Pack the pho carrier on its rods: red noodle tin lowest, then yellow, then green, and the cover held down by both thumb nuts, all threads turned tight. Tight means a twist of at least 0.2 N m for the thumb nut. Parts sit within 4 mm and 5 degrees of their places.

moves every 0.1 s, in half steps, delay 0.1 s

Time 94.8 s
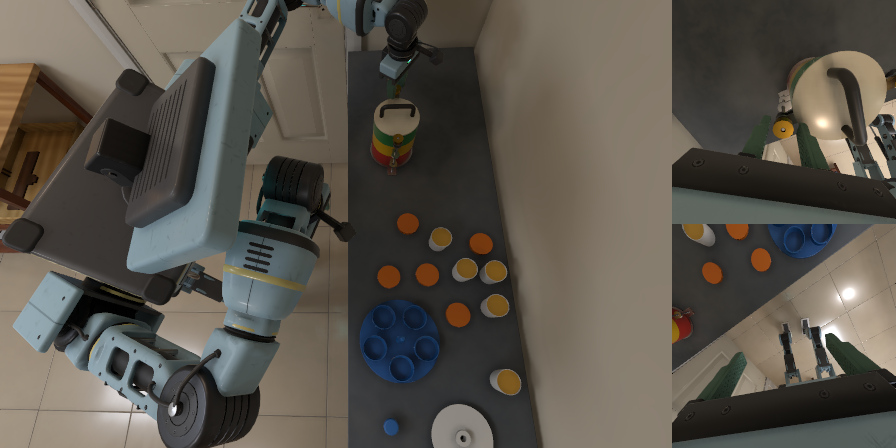C569 R478666307500600500464500407110e453622235 L529692416500600500449500414037e461639453

L498500500498384500500
L500500500500386500500
L500500500500382500500
L500500500500382500500e499466488
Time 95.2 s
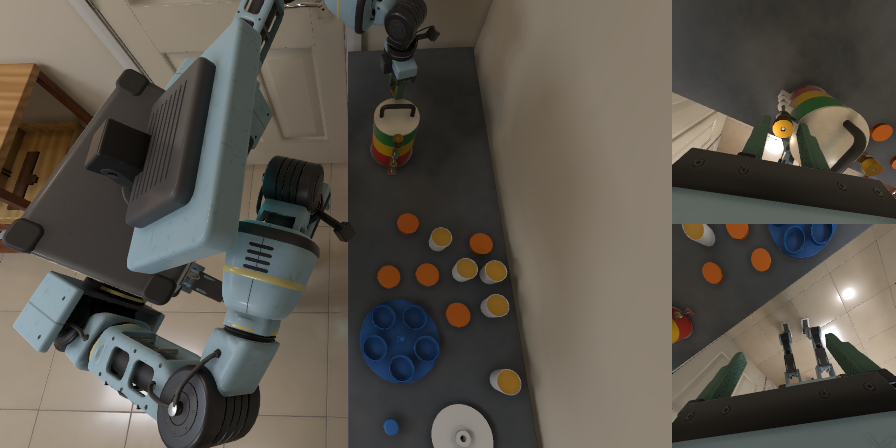C569 R478666307500600500464500407110e453622235 L529692416501600500534499406037e460633452

L500500500500384500500
L500498500500384500500
L500500502498384500500
L500500502500386500500e497462482
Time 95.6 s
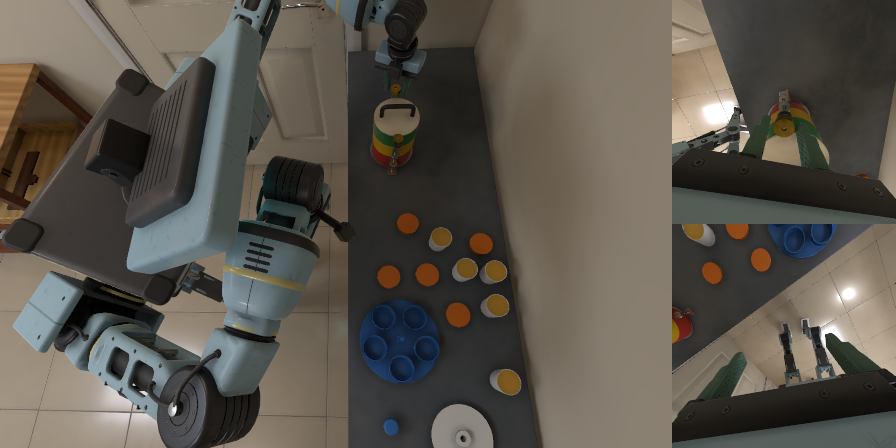C569 R478666307500600500464500407110e453622235 L529692416500600500595500468037e460626449

L500500500500384500500
L500498498500392500500
L500500500500432500500
hold
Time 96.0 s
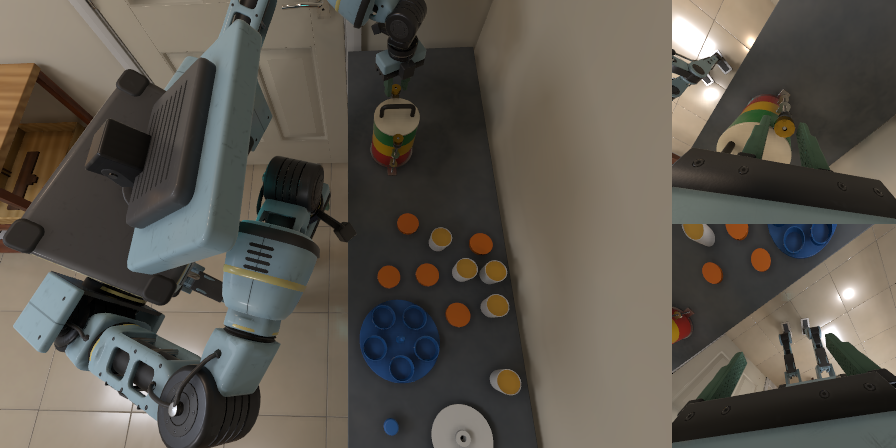C569 R478666307500600500464500407110e453622235 L529692416500600500588500547037e460618445

hold
hold
L500500500500500500463
hold
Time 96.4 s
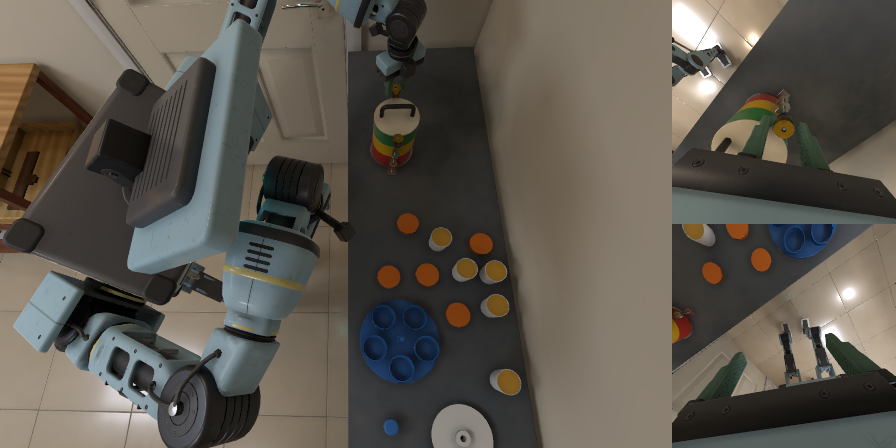C569 R478666307500600500464500407110e453622235 L529692416500600500586500550037e460617445

hold
hold
L500500500500508500500
L500500500500546500500
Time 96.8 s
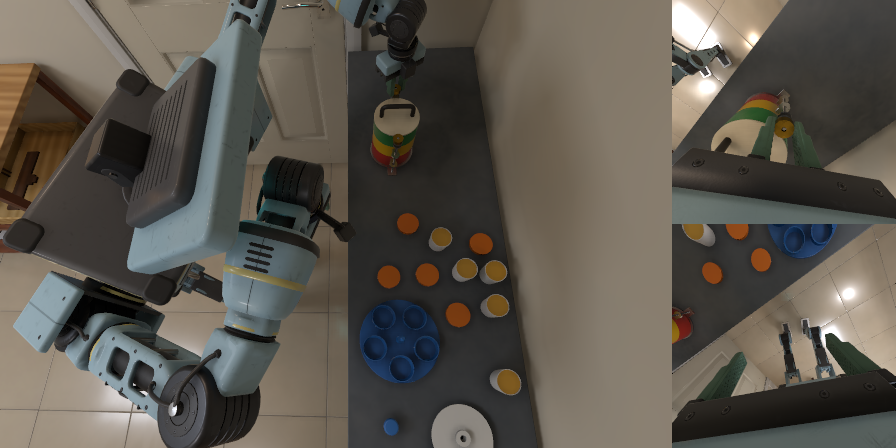C569 R478666307500600500464500407110e453622235 L529692416500600500587500550024e460617445

L500500500500588500500
L500500500500608500500
L500500498500610500500e499530516
L500500498500608500500
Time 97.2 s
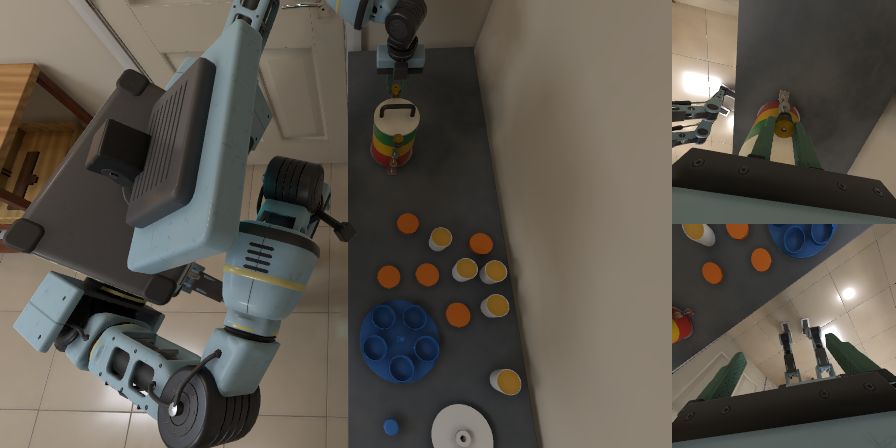C569 R478666307500600500464500407110e453622235 L529692416500600500599500486024e460623448

L500500498500608500500
L500500498500610500500
L500500498500610500500
L500500498500610500500
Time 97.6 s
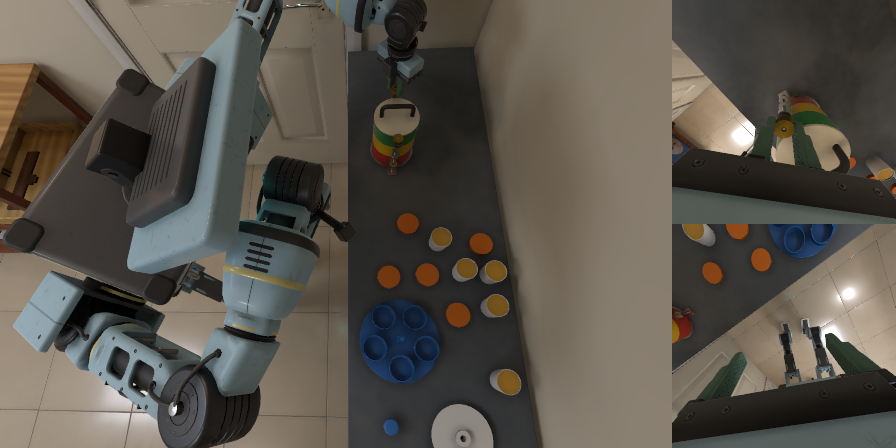C569 R478666307500600500464500407110e453622235 L529692417501600500556499417024e460630451

L500500498500610500500
L500500498500608500500e502520506
L500500498500610500500
L500500498500610500500
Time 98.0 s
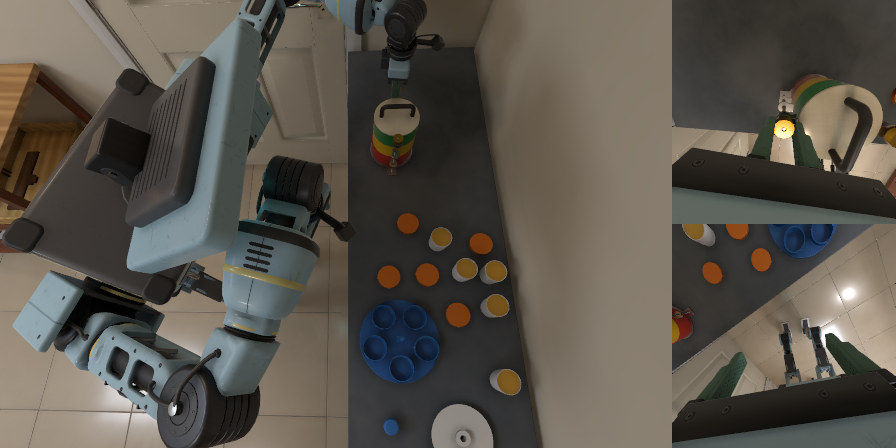C569 R478665307500600500464500407110e453622235 L529692417501600500475500403024e460636453

L500500498500610500500
L500500496500610500500
L500500496500610500500
L500500496500610500500
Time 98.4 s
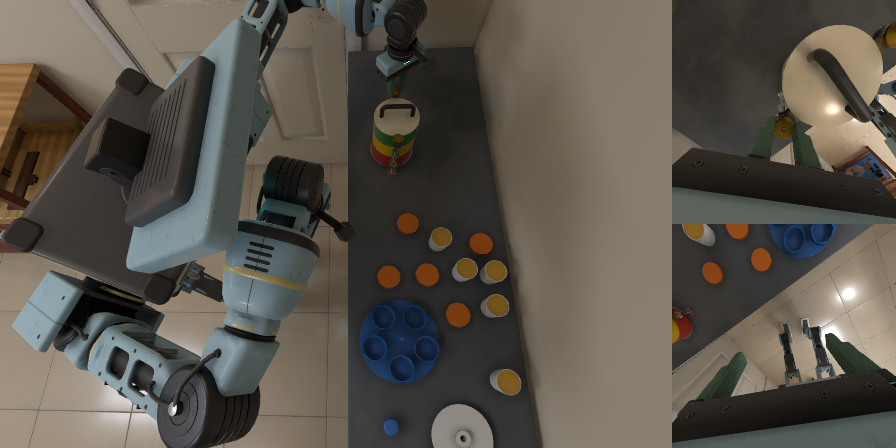C569 R478666307500600500464500407110e453622235 L529692417501600500411500454024e461641454

L500500496500610500500
L500500496500610500500
L500500496500612500500
L500500496500612500500
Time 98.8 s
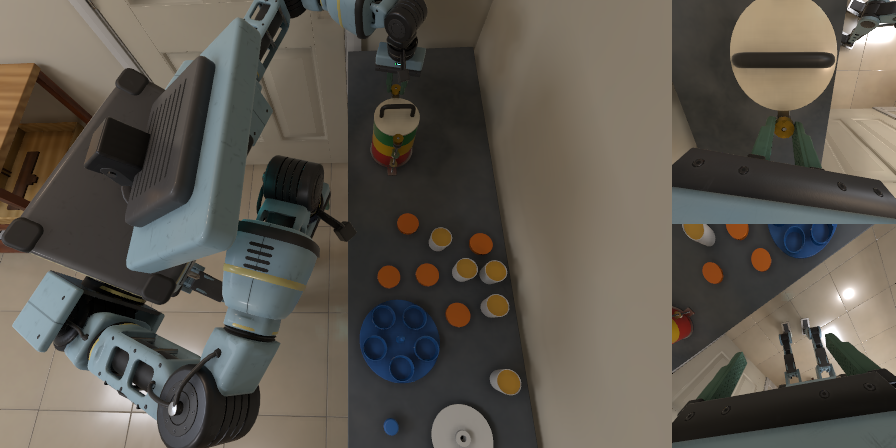C569 R478666307500600500464500407110e453622235 L529692417501600500406501535024e462645454

L500500496500608500500
L500500496500610500500
L500500496500612500500
L500500496500610500500
